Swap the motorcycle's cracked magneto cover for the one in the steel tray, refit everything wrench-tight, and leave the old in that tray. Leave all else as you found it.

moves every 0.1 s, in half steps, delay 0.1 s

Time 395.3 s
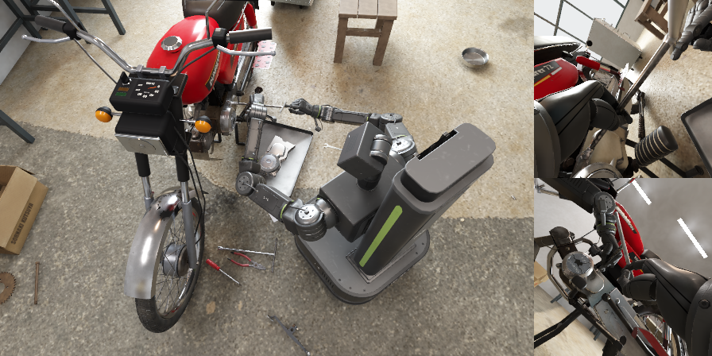C562 R503817509407530519469405496000t528566579i525589603m504534554r491532549l481532546e613806469 L468803502476591535484532407000t508460602i516469601m505462550r491464546l481464543e464791394

R493396459468500506500i499502500
R486412424468500506500i499503500
R480446392468500506500
R478482377468500506500i500503499
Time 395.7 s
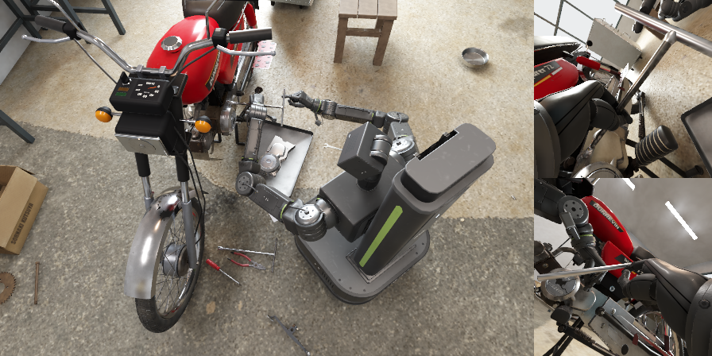C562 R502802504406530515471405512000t528566579i523590603m504534554r491532549l481532546e618805469 L468803502476591535484532407000t508460602i516470600m505462550r491464546l481464543e464791394

R479524381468500506500 Lt508494499i500498501m500500503
R485560399471500506500i502502499
R491588434479500506500 L500496500t509494499i500499501
R497604470i502499500e506510487
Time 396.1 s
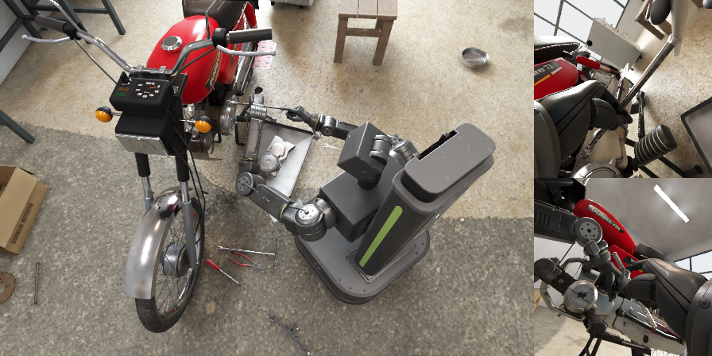C562 R499805483405530508475409532000t528566579i523595601m504534554r491532549l481532546e616823453 L468803502476591535484532407000t508461603i516469601m505462551r491464546l481464543e464791394

R504604520i502498500e509472532 Le497492500
R511592557i501497501
R519558588i500496501
R521522603i499497501
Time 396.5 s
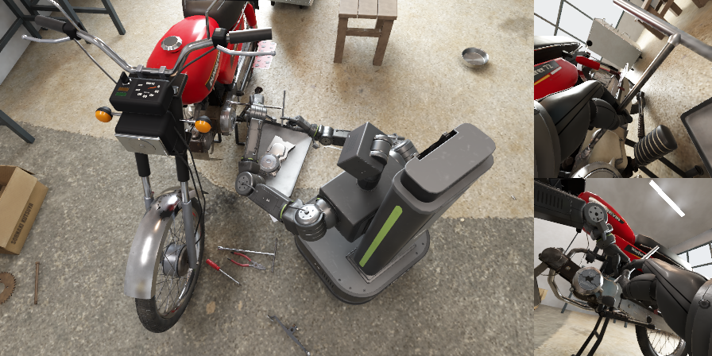C562 R499820485404528508476409535000t528566579i526596600m504534554r491532549l481532546e617823454 L468804502476590535484532407000t508461603i516468602m505462551r491464546l481464543e464791394

R523476605i498497501
R517440592i498497501
R511408560i497497501
R505392525i498498501
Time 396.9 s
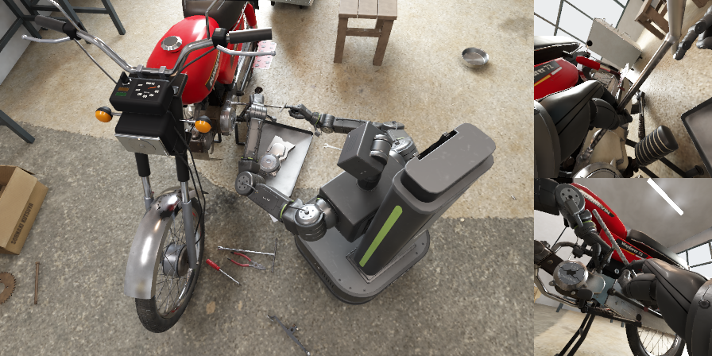C562 R502818503404528507476409534000t528566579i525589602m504534554r491532549l481532546e615813463 L468803502476591535484532407000t508461603i516467602m505462551r491464546l481464543e464790394

R496392480i498500501
R489404445i499502500
R484434412i500503499
R482470394i501504499
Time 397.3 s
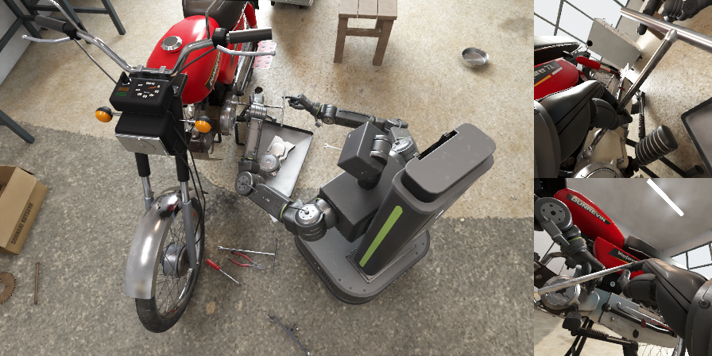C562 R502801500405529508475410535000t528566579i522588603m504534554r491532549l481532546e618811465 L468803502476591535484532407000t508461603i516468602m505462550r491464546l481464543e463790394

R483514395i502505499 Li500502499
R484550406i502504499
R490584435i503502499 Lt509492498i500501499
R495602466i503501499 Lt508492498
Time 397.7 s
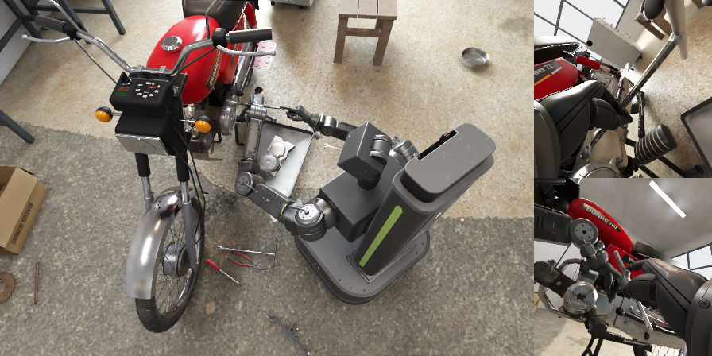C562 R499804483405529508476410535000t528566579i523596601m504534554r491532549l481532546e615825452 L468803502476590535484532407000t508462603i516468601m505461550r491464546l481464543e463790394

R504606511
R508594542i501498501
R511562545i500497501
R508532528i499496502
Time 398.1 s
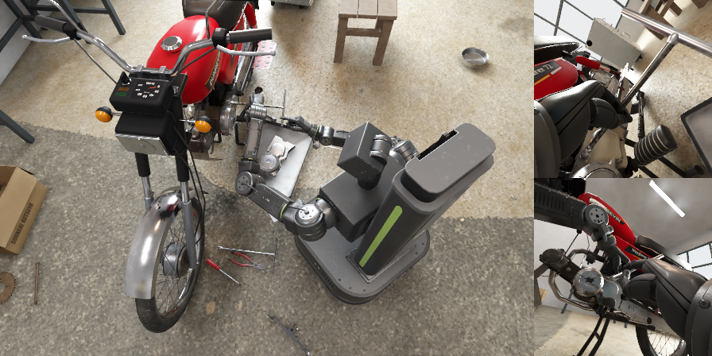C562 R499821485404528508476409535000t528566579i526597600m504534554r491532549l481532546e617825452 L468803502476591535484532407000t508460603i516467601m505462552r491464546l481464543e463790394

Ri499495502
Ri499498501
Ri498498500
Ri498499500
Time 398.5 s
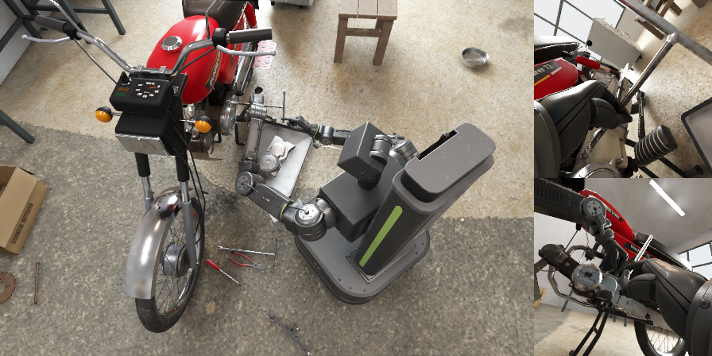C562 R500823487404528507476409534000t528566579i526593602m504534554r491532549l481532546e616822454 L468803502476591535484532407000t508460603i516467601m505462552r491464546l481464543e463790394

R504498520
R511502557
R516488588i498499501
R518462598
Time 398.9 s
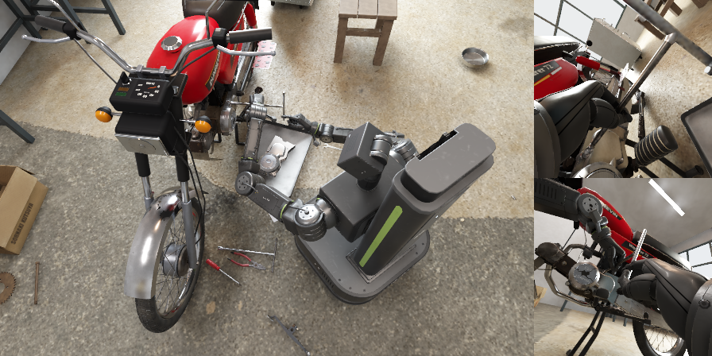C562 R500824490404528508476409534000t528566579i525592602m504534554r491532549l481532546e616821456 L468803502476591535484532407000t508460603i516467602m505462552r491464546l481464543e464790394

R515428580
R511402552i499501499
R504392511i499501499
R495392472i500502499
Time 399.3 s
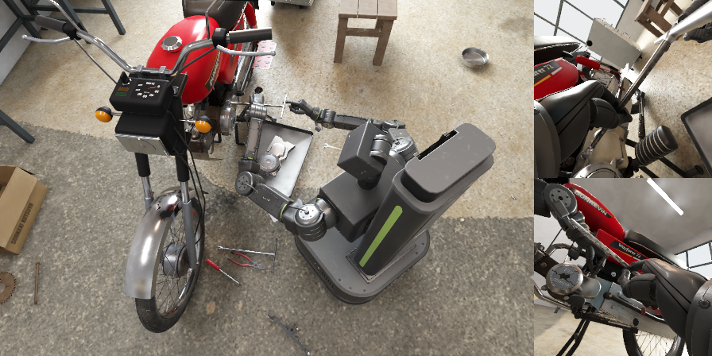C562 R503812505404529507475409534000t528566579i523589603m504534554r491532549l481532546e616812464 L468803502476591535484532407000t508460603i516467602m505462551r491464546l481464543e464790394

R489414434i500503499
R482442405i501503499
R482484394i502503499
R483524395i502503499
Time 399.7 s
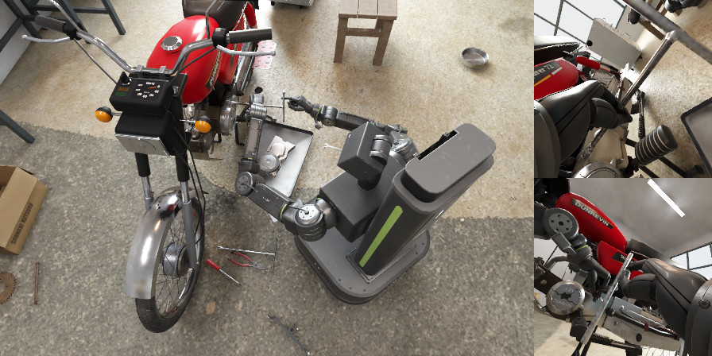C562 R501799494405529508475410535000t528566579i522591602m504534554r491532549l481532546e618815461 L468803502476591535484532407000t508460603i516467601m505462551r491464546l481464543e463790394

R487562414i503502499 Lt509494498i499501500
R492590442
R497604482
R504606522i501499501 Lt510491497i500499500
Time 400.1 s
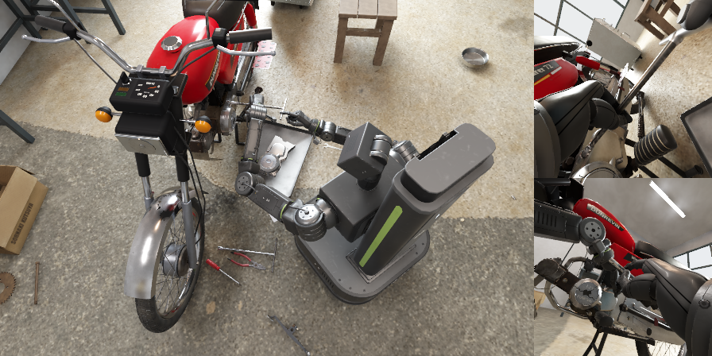C562 R499809481405529508476409535000t528566579i525596600m504534554r491532549l481532546e616827448 L468803502476591535484532407000t507462603i516467602m505462551r491464546l481464543e463790394

R512588559
R517558590i499497502
R521518603i498494502
R521476606i497494502
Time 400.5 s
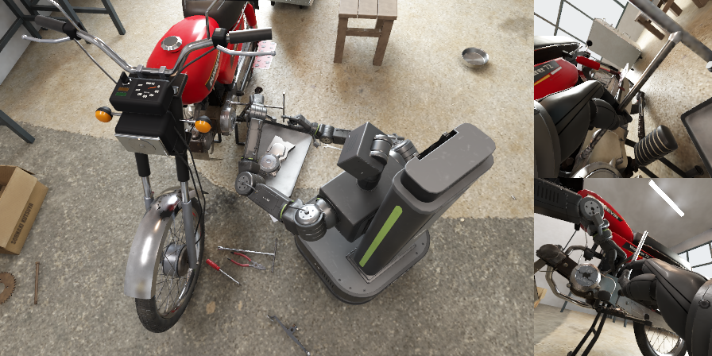C562 R500823491404528507476409534000t528566579i527595601m504534554r491532549l481532546e616823454 L468803502476590535484532407000t507461603i516466602m505462551r491464546l481464543e464790394

R519436588i497496501
R513406562
R504392522i498501500
R497390482
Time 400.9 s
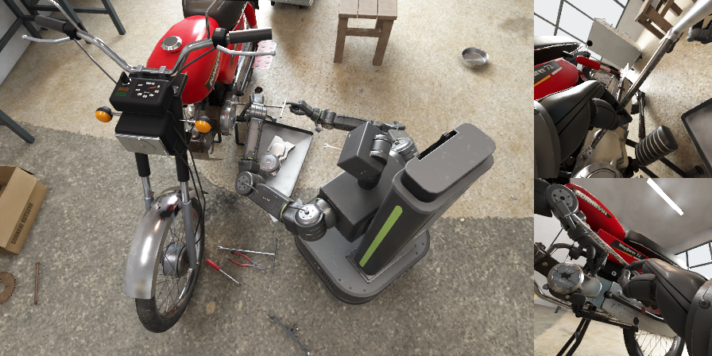C562 R503814505404529507476409534000t528566579i524589603m504534554r491532549l481532546e616813463 L468803502476591535484532407000t507461603i516467602m505462550r491464546l481464543e464790394

R489408440
R484434409i500503499
R480474395i501503499
R482514394i502503499
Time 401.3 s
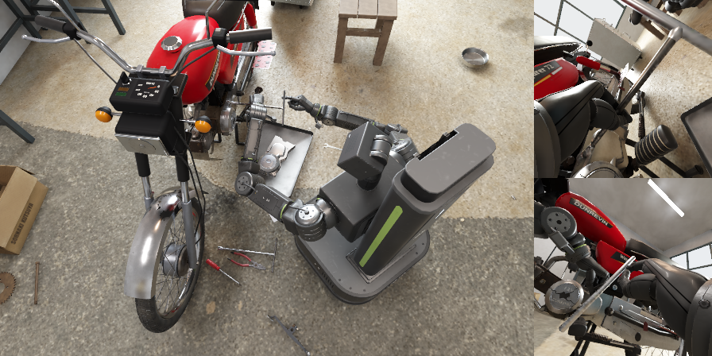C562 R501799495405529508475410535000t528566579i522591602m504534554r491532549l481532546e618815461 L468803502476591535484532407000t507462603i516467602m505462550r491464546l481464543e463790394

R486554410i502502499 Li500501500
R490586435i502500500
R495602472i502499500
R504608511i502498501 Lt510491498
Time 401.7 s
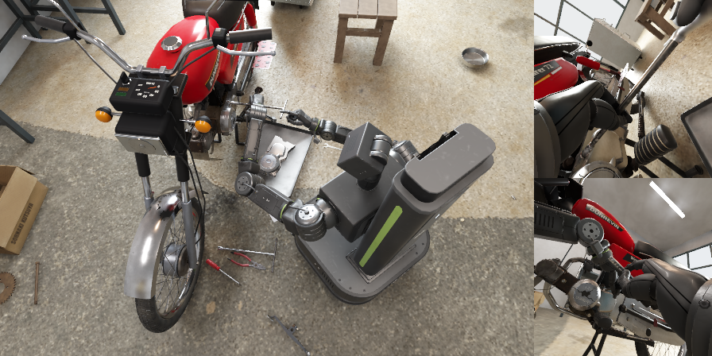C562 R499808481405529508476409535000t528566579i523595601m504534554r491532549l481532546e615827448 L468803502476591535484532407000t507462603i516468601m505462551r491464546l481464543e463790394

R512592550i501497501
R517566584i500496501
R520526602i499496502
R520486608i499497501
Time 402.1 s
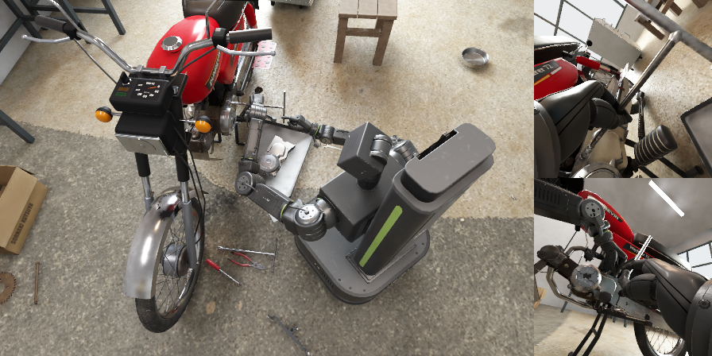C562 R500823490404528507476409534000t528566579i526593601m504534554r491532549l481532546e616824452 L468803502476591535484532407000t507462603i516466602m505462552r491464546l481464543e464790394

R517446592i498498501
R514412568e509442550
R508394531i498501500
R499388489i499502499
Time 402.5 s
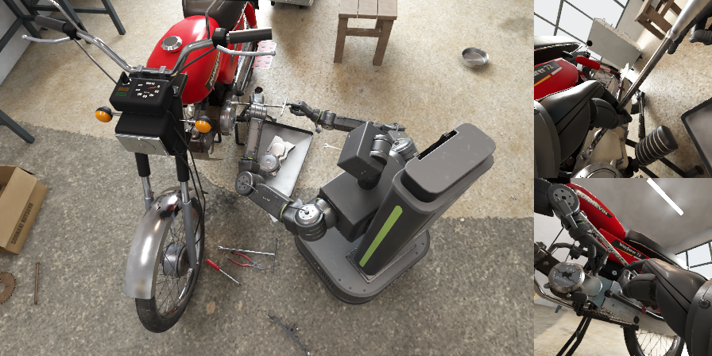C562 R503814504404528507476409534000t528566579i525589603m504534554r491532549l481532546e616815462 L468803502476591535484532407000t507461603i516466602m505462551r491464546l481464543e464790394

R489404448i499503499
R484428415i500504499
R482464399
R483504392i501503499
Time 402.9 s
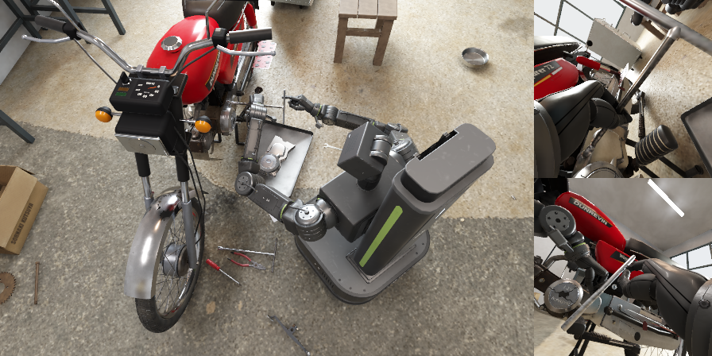C562 R502800496405529508475410535000t528566579i522591602m504534554r491532549l481532546e618815462 L468803502476591535484532407000t507461603i516467602m505461550r491464546l481464543e463790394

R486524413i502502499
R492522445i502502499
R497510476 Li500501500
Ri501499500
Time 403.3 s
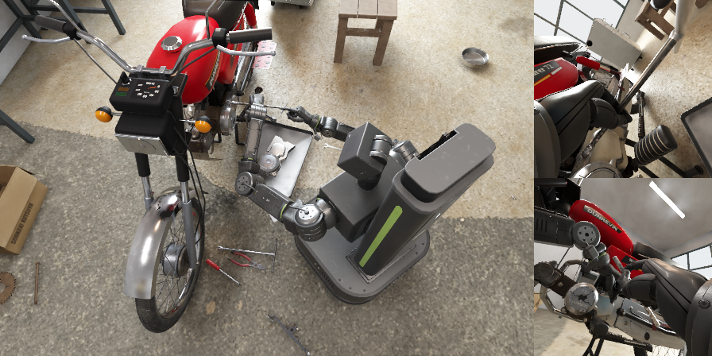C562 R500802483405529508476409535000t528566579i524595601m504534554r491532549l481532546e615827450 L468803502476591535484532407000t507462604i516467602m505462551r491464546l481464543e463790394

hold
Ri500497501
Ri500497501
R500506497i500497501
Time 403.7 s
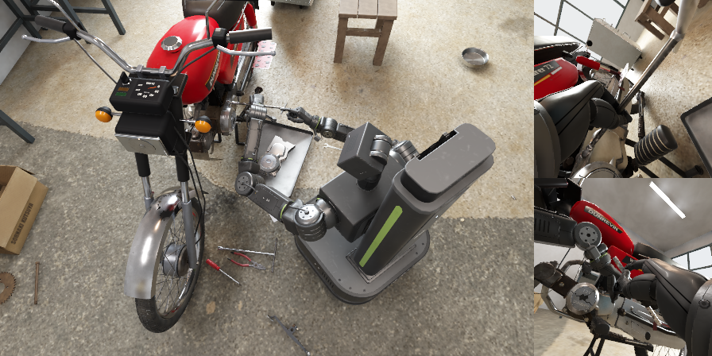C562 R500802483404529508476409535000t528566579i524594601m504534554r491532549l481532546e615827449 L468803502476591535484532407000t507462604i516466602m505462551r491464546l481464543e463790394

R498536487i500496501
R496574480
R500598497i500496502
R506604524
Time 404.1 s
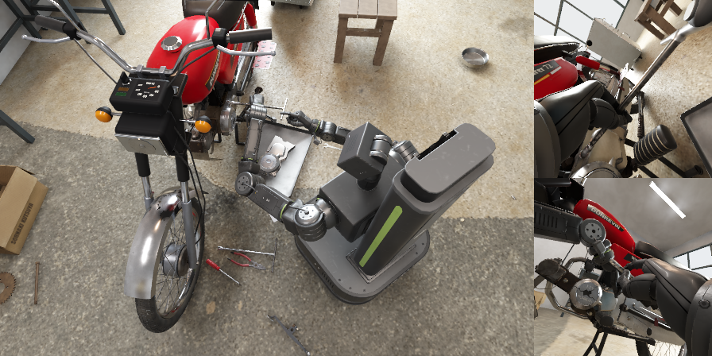C562 R499810481404528508476409535000t528566579i525594601m504534554r491532549l481532546e616828448 L468804502476591535484532407000t507462604i516466602m505462551r491464546l481464543e463791394

R513586562
R519558588i498496502
R521516603i498497501
R521476606
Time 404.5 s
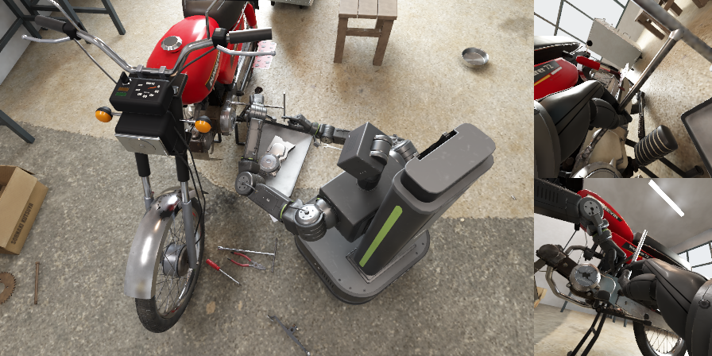C562 R501823491404528507476409534000t528566579i525591603m504534554r491532549l481532546e616824453 L468803502476590535484532407000t507462604i516466602m505462551r491464546l481464543e464790394

R517434587i498499500
R511406560
R504390517i499502500
R496390480i499503499
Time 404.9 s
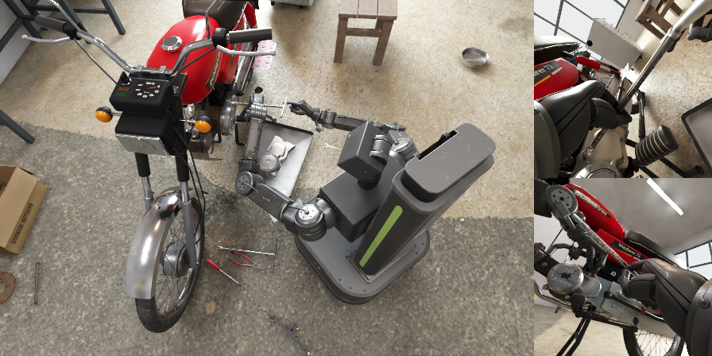C562 R503816504404528507476409534000t528566579i524587604m504534554r491532549l481532546e616814462 L468803502476591535484532407000t507462604i516466602m505462551r491464546l481464543e463790394

R487410438
R484436412i500502499
R483478395i502503499
R484514393i502504498
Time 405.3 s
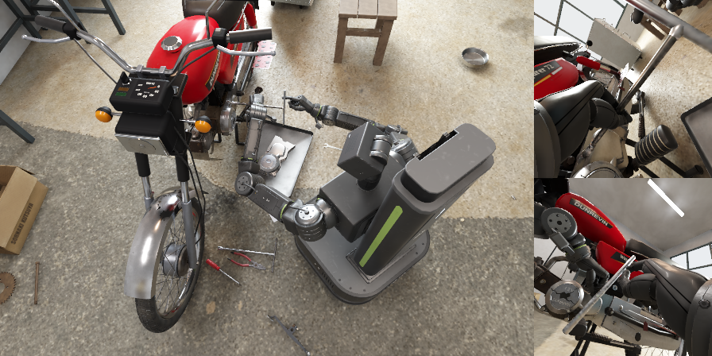C562 R502800497405529508475410535000t528566579i521590603m504534554r491532549l481532546e618816460 L468803502476591535484532407000t507462604i516467602m505462550r491464546l481464543e463790394

R486556410i503503499
R489584434
R495604475i503499500
R502608513
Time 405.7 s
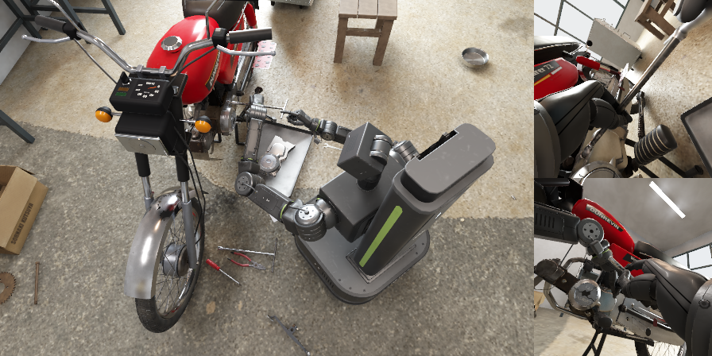C562 R499808481404529508476409535000t528566579i524596601m504534554r491532549l481532546e616828448 L468803502476590535484532407000t507462604i516467602m505462551r491464546l481464543e463791394

R511590555i501497501
R517564584498498499500i500498501
R521524601497500500500
R523486605i498498501
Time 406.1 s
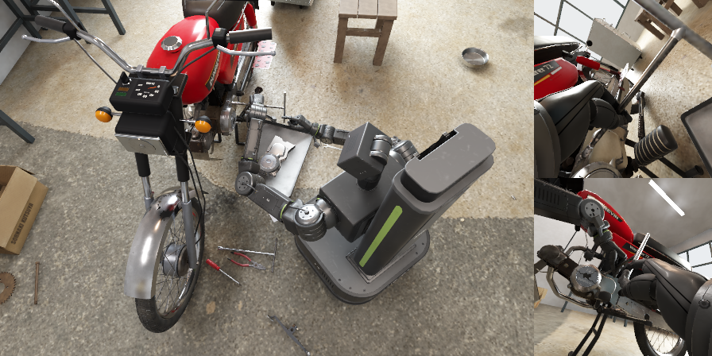C562 R501823490404528507476409535000t528566579i526594601m504534554r491532549l481532546e616825451 L468803502476591535484532407000t507462604i516466602m505462551r491464546l481464543e463790394

R517442590497500500500i498498501
R513412567
R506392527497500500500i498500500
R499390489497502500500
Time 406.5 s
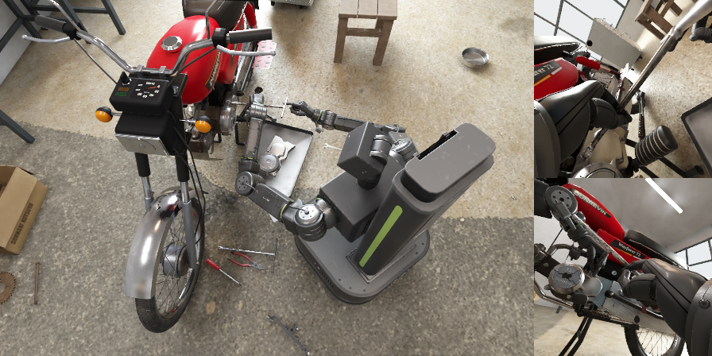C562 R503817503404528506476410536000t528566579i525591602m504534554r491532549l481532546e616816461 L468803502476591535484532407000t507462604i516466602m505462551r491464546l481464543e463790394

R489404445
R483428416497500500500
R482460405i501502499
R486488410497500500500
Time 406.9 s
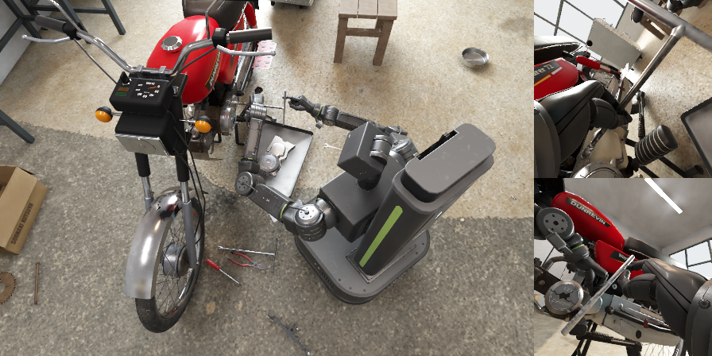C562 R502800498404529507476411538000t528566579i523591602m504534554r491532549l481532546e618817460 L468803502476591535484532407000t507462604i516467602m505461550r491464546l481464543e463790394

R491512425499500502500
R490524441497500503500
R493528457i502500500
R495524472497498500500
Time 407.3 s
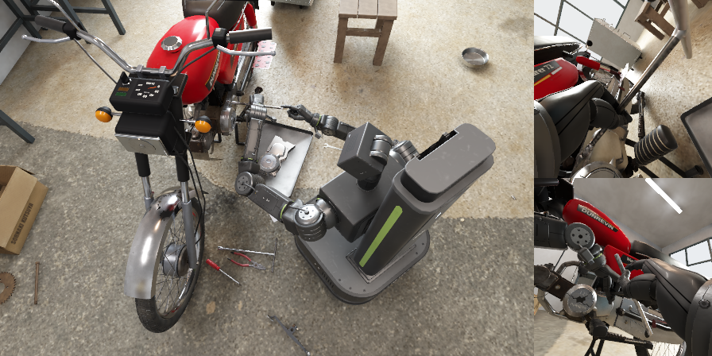C562 R500801483404528506476411539000t528566579i523593601m504534554r491532549l481532546e615827449 L468803502476590535484532407000t507462604i516467602m505461550r491464546l481464543e463790394

R502510501494492498500
R506492529492486493500i501499501
R513476562489478491500i500498501
R517468581485474487500
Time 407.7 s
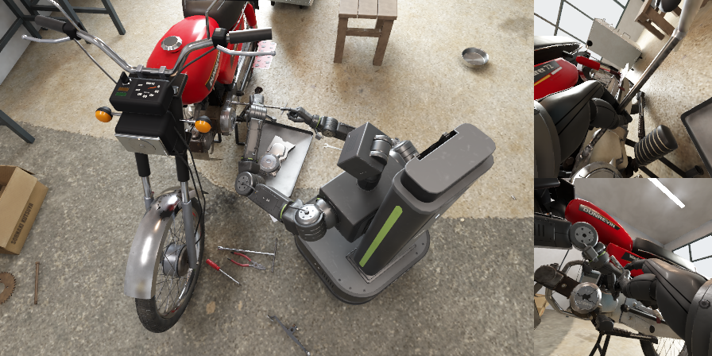C562 R500803484405530500473413541000t528566579i525594601m504534554r491532549l481532546e616826450 L468803502476590535484532407000t507462604i516467602m505461551r491464546l481464543e463790394

R523464598482472484500
R527464603482472484500
R527466593486476485500
R522472569489482488500
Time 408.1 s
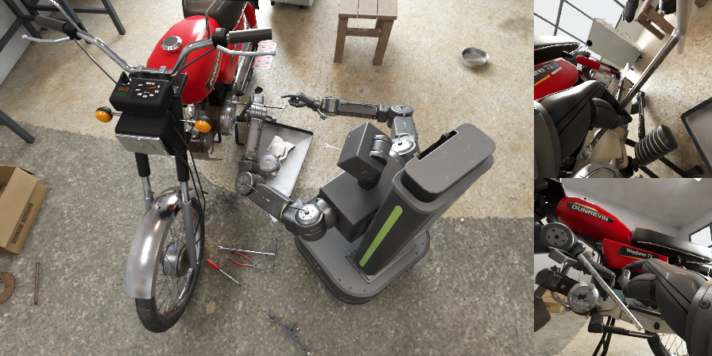C562 R503798499409536481460420544000t528566579i525592602m504534554r491532549l481532546e621797472 L468803502476591535484532407000t507462604i516467602m505461551r491464546l481464543e463790394

R513482540494488492500
R504492517497494495500
hold
hold
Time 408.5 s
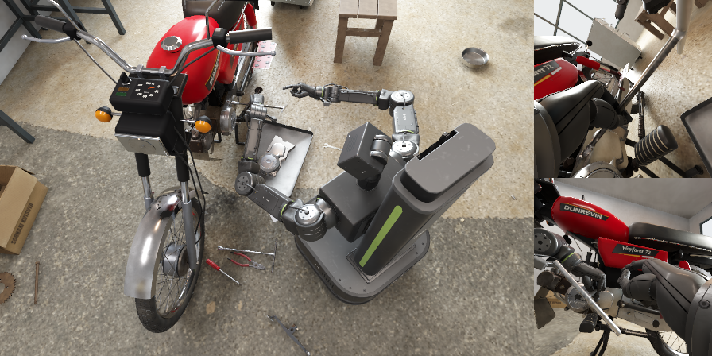C562 R505795506412539474453423544000t528566579i525592602m504534554r491532549l481532546e620783477 L468803502476591535484532407000t507462604i516467602m505461551r491464546l481464543e463790394

R500498497
hold
Rt501500500i499502499m500500501
Rt508504499i499508496m500497512r500498505l501500501
Rt515511495i499519489m500517543r500504531l500498513
Rt517516489i498521486m499563549r497540552l494515537
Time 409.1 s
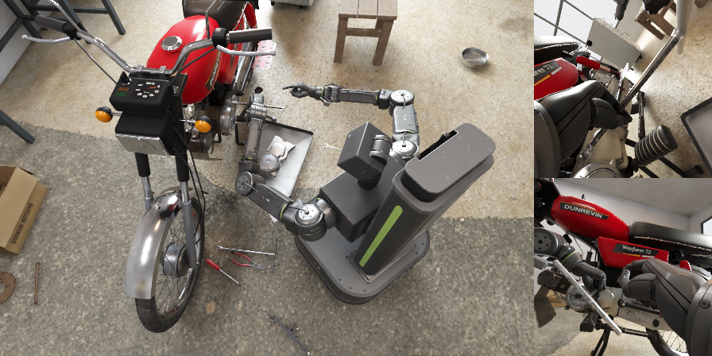C562 R505795506412540474453424544000t529566579i524593602m504534554r491532549l481532546e620782477 L468803502476591535484532407000t507462604i516467602m505461551r491464546l481464543e463790394

Rt512518483i499520484m499594520r494581534l486553536
Rm499576494r492582506l484569515
Rt500508490i500505495r498551485l488555493
Ri499498501l495524487 Lt510491497
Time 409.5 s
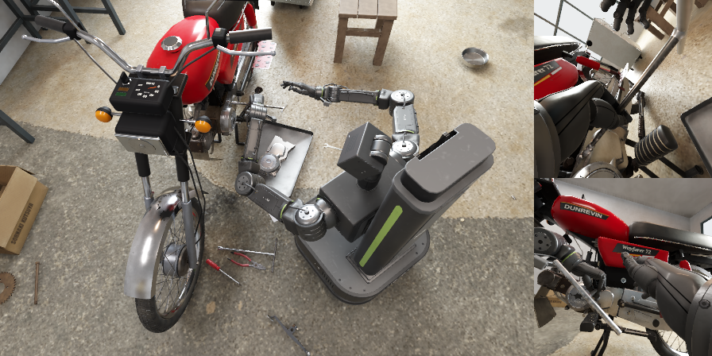C562 R505795506412540474453424544020t549585565i523619584m503615598r486600598l469575588e620782477 L468803502476591535484532407000t507462604i516467602m505461551r491464546l481464543e463790394

Rt501499500i498485510m500494504r501501499 Lt509491497i501501500
Rt501497503i497465511m501473510r502484507l501494503 Lt508491497i502500500
Rt503496504i498457504m501456506r503464508l505478508 Lt508491497
Rt505495504i499465496m501458497r503457500l508466504 Li501502499
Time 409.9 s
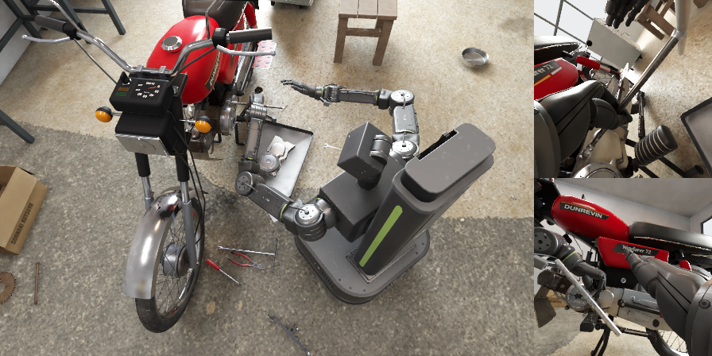C562 R505795506412540474453424544015t548587561i521610590m503619594r486615589l464599576e620782477 L468803502476591535484532407000t508462603i516467602m505461551r491464546l481464543e463790394

Rt506496502i500483495m500475494r502467493l507469498 Lt506493498
Rt504497502i500493496m500491496l504480493 Lt505494498i498504498
Rt502498502m500497498r500495497 Li499505497
Rm500498498
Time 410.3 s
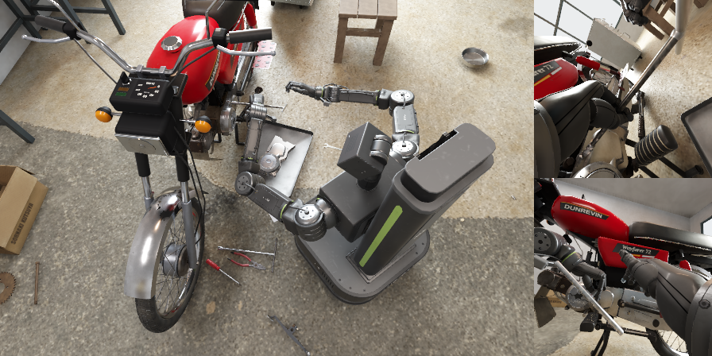C562 R505795506412540474453424544000t553582566i520569590m504573595r489568590l473563580e620782477 L468803502476591535484532407000t510460603i519466602m505461552r491464546l481464543e463790394

R494502498496500502500 Lt506482491i503514491m500501502r500501502l501501501
R483510493489500504500t501499500 Lt513466476i508524481m500501503
R469520486479500506500 Lt515457462i510531468m500501502
R456530480471502506500t500500499 Lt514460464i509529470m500501502
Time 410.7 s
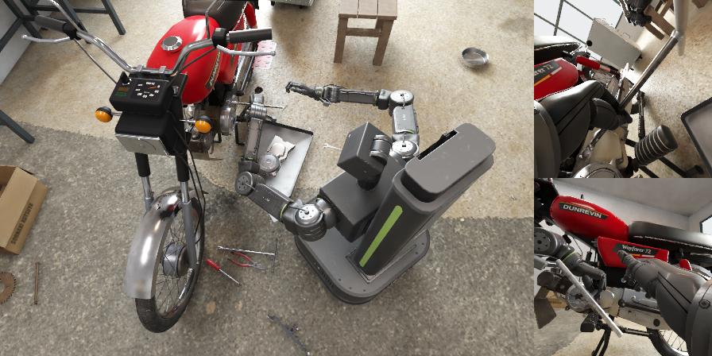C562 R505795506412539473453424545000t554581567i520567588m504571593r489566589l474558576e619783477 L468803502476591535484532407000t507460602i516469601m505461552r492464547l481465543e463790394

R449536476467502508500t499500500 Lt513462467i508527472r500499499l500500499
R444542473464502508500 Li507525475m500501502
R447542470469500508500
R457538467480500504500 Lt514462467i506525475
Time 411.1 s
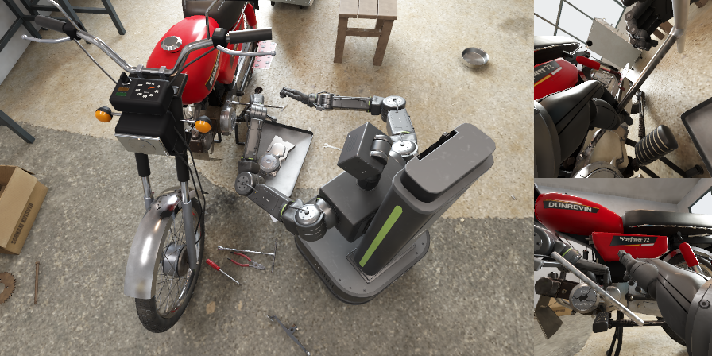C562 R496801502410529467456432559000t554580567i520567588m504571593r489566589l474558576e612791476 L468803502476590535484532407000t509457600i517473598m505461551r492464548l482465543e463790394

R471530469490500502500
R481522473
R490514481
R494506489
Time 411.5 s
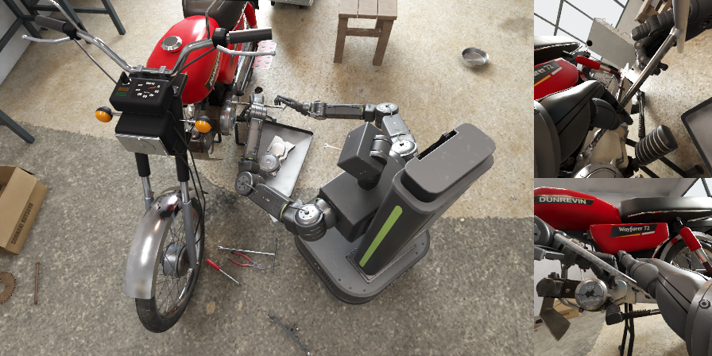C562 R490807497410524465458437565000t554580567i520567588m504571593r489566589l474558576e608797474 L468803502476590535484532407000t510456600i517473598m505461551r492464547l481465543e463790394

hold
hold
Ri499493497m500493497r500493497l500494497
Ri499489494m500488494r501489494l501491495
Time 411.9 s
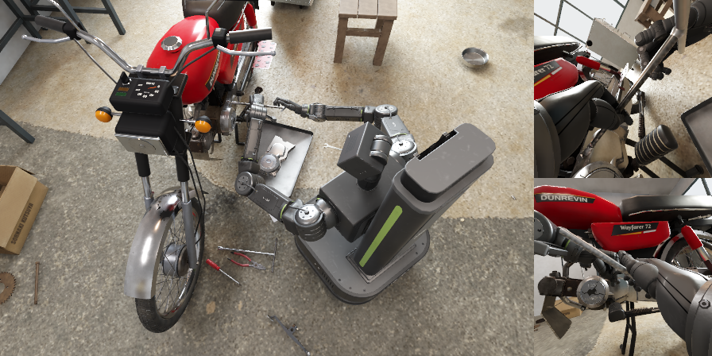C562 R490808495410524465458437565000t554580567i520567588m504570593r489566589l474557576e607799474 L468803502476590535484532407000t510456600i517473598m505461551r492464547l481465543e463790394

Ri499489494m500488493r501489493l501491494
Ri500491493m500490492r501490492l501493493 Lt514462466i506524476l500499500
Ri500492492m500491491r500491492l501494493
Ri500493492m500492491r500492491l501495493
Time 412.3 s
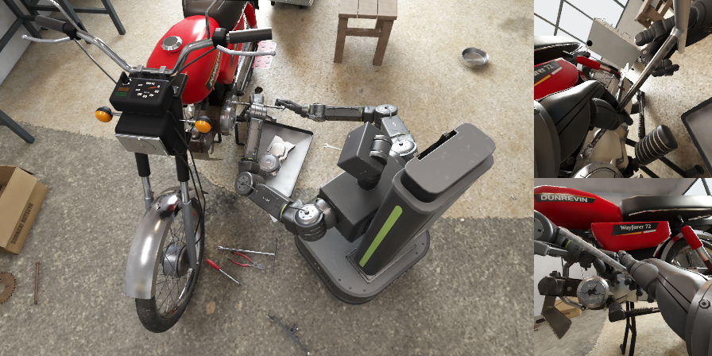C562 R490808495410524465458437565000t554580567i519554579m504556584r490552580l475547568e607799474 L468803502476590535484532407000t510456600i517473598m505461551r492464547l481465543e463790394

Ri500494492m500493491r500494491l500495493
Ri500495491m500494491r500495491l500496492
Ri500495491m500494490r500495491l500496492
Ri500495491m500494490r500495490l500497492
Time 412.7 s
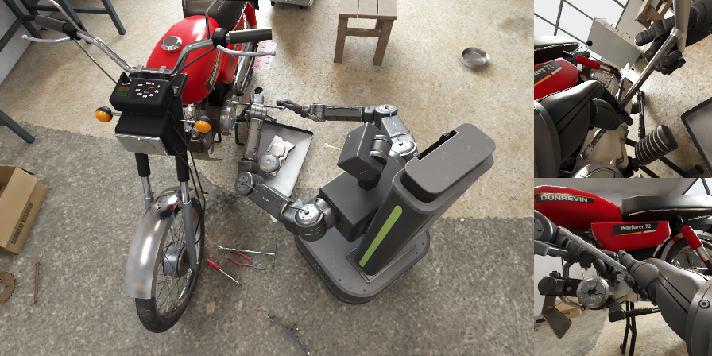C562 R490808495410524465458437565000t554580567i519546568m504547572r490544568l475541559e607799474 L468803502476590535484532407000t510456600i517473598m505461551r492464547l481465543e463790394

Ri500495491m500495489r500496490l500497492
Ri500498496m500498496r500498496l500499497
Ri500501500 Li506524477
Ri500500499m500500499r500500499l501500500
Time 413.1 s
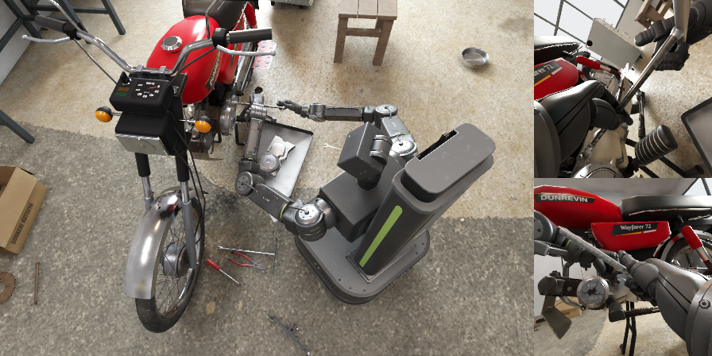C562 R490808495410524465458437565000t554580567i519542560m504542562r490539559l475538551e607799474 L468803502476590535484532407000t510456600i517473598m505461551r492464547l481465543e463790394

hold
Ri500500498m500500497r500500498l500500499
Ri500500497m500500497r500500497
Ri500500497m500500497l499500499
Ri500500496m500500496r500500497l500500498
